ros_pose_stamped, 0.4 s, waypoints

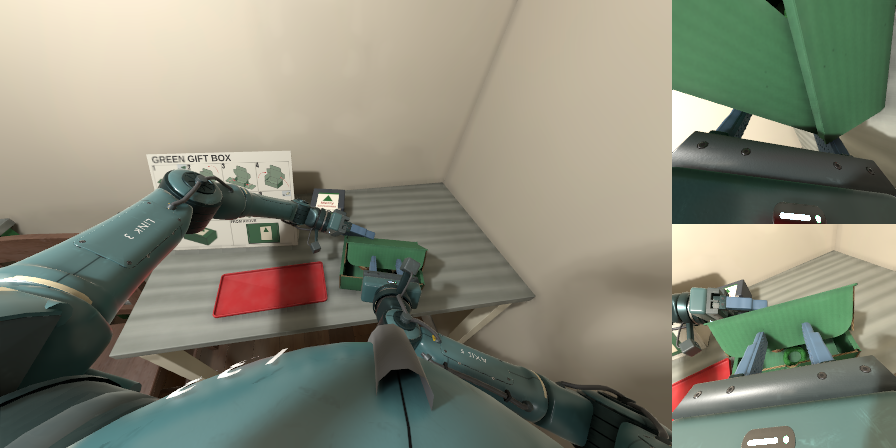R 443 -36 913, 92 6 -38, 6 -100 -2, 50. L 564 25 864, 7 -93 -36, 51 35 -79, 77. Base. Head 12 45. Camera 108 17 1365, 69 15 -71, 21 -98 0
right_pose: {position: {x: 0.4433, y: -0.0362, z: 0.9127}, orientation: {x: -0.830, y: -0.021, z: -0.557, w: 0.025}}
right_gripper: {position: 0.0496}
left_pose: {position: {x: 0.5638, y: 0.0252, z: 0.8640}, orientation: {x: 0.201, y: 0.800, z: -0.536, w: 0.179}}
left_gripper: {position: 0.0770}
base: {forward: 0.0000, left: 0.0000, turn_left: 0.000}
head: {pan: 0.209, tilt: 0.787}

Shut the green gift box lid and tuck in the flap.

right_pose: {position: {x: 0.4494, y: -0.0359, z: 0.9037}, orientation: {x: -0.831, y: -0.021, z: -0.556, w: 0.024}}
right_gripper: {position: 0.0497}
left_pose: {position: {x: 0.5637, y: 0.0251, z: 0.8639}, orientation: {x: 0.201, y: 0.800, z: -0.536, w: 0.178}}
base: {forward: 0.0001, left: -0.0001, turn_left: 0.000}
head: {pan: 0.211, tilt: 0.787}
